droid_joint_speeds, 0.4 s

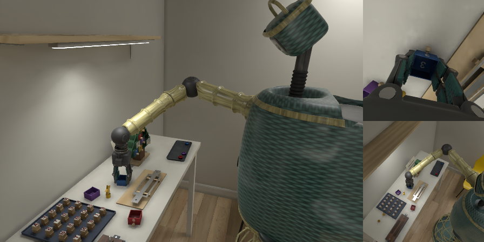R joints 98 25 65 96 -85 -67 -39, 753 -14 29, 0 0 -100, -96 -29 0, 47. Torso joints 661. Base. Camera 106 846 722, 35 -87 -34, -92 -38 3

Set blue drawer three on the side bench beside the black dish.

[0.04, 0.01, 0.01, 0.02, 0.03, -0.02, 0.00, 0.62, 0.001, 0.000, 0.000, 0.000]
